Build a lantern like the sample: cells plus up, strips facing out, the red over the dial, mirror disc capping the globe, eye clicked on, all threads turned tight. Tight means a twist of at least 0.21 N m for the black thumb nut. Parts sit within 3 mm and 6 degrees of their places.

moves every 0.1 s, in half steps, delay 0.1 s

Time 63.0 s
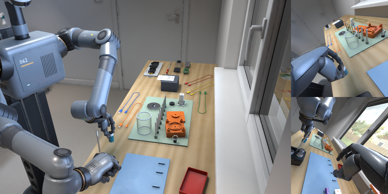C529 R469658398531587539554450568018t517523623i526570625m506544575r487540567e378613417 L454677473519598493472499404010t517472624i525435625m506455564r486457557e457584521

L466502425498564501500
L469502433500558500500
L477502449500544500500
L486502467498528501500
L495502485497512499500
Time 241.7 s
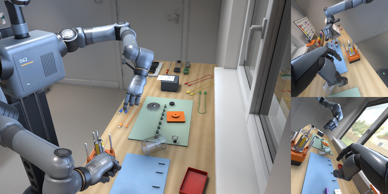C529 R469657398531587539554450568018t517523623i526570625m506544575r487540567e379612417 L480644484475597504511498599038t517491623i527417625m506456575r487460567e468591590

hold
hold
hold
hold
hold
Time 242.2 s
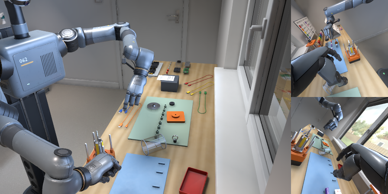C529 R469657398531587539554450568018t517523623i526570625m506544575r487540567e379612417 L480644484475597504511498599038t517491623i527417625m506456575r487460567e468591590

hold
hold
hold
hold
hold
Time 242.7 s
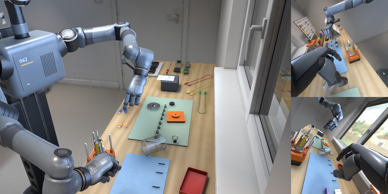C529 R469657398531587539554450568018t517523623i526570625m506544575r487540567e379612417 L480644484475597504511498599038t517491623i527417625m506456575r487460567e468591590

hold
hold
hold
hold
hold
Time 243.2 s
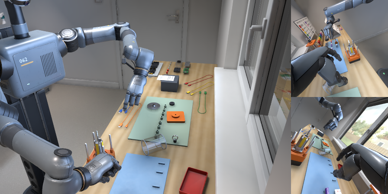C529 R469657398531587539554450568018t517523623i526570625m506544575r487540567e379612417 L480644484475597504511498599038t517491623i527417625m506456575r487460567e468591590

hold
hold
L503498496499496494500t500505500i500495500
L505498493497492486500t500510500i501489500
L510506488495484471500t500512500i501488500
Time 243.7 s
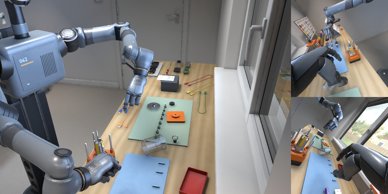C529 R469658398531587539554450568018t517523623i526570625m506544575r487540567e379612417 L481644483478597504509498600042t517493624i527414625m506456575r487460567e467590590

L515518484494478461500t500509500
L515526481496474455500
L515532477497474453500e502508499
L516538474498474450500e507528483
Re498504501 L516544472500474449500e512548470
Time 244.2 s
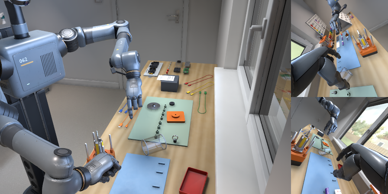C529 R469657398531587539554450568018t517523623i526570625m506544575r487540567e379612417 L486649479510600500489501599058t516504624i528404625m506456575r487460567e467589592

L517550472503472447500
L519554471505470446500
L521562470510470446500
L523568469512472447500
L519578471514474451500e492570397
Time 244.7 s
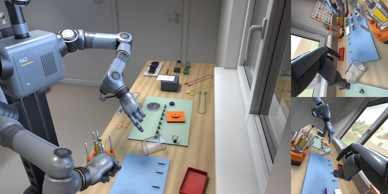C529 R469657398531587539554450568018t517523623i526570625m506544575r487540567e379613417 L493662472552584513465507594058t516504624i528404625m506456575r487460567e470606577

L516584474515476457500e483564401
L512570483511484468500
L505548493506492484500
L502526499
hold
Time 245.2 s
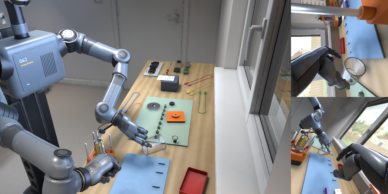C529 R469658398531587539554450567018t517523623i526570625m506544575r487540567e379613417 L497679467572562532452511587058t516504624i528404625m506456575r487460567e466621557

hold
hold
L500500500
hold
hold
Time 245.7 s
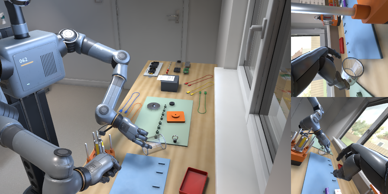C529 R469658398531587539554450568018t517523623i526570625m506544575r487540567e379613417 L498680467572562532452511587058t516504624i528404625m506456575r487460567e466621557

hold
hold
hold
hold
hold
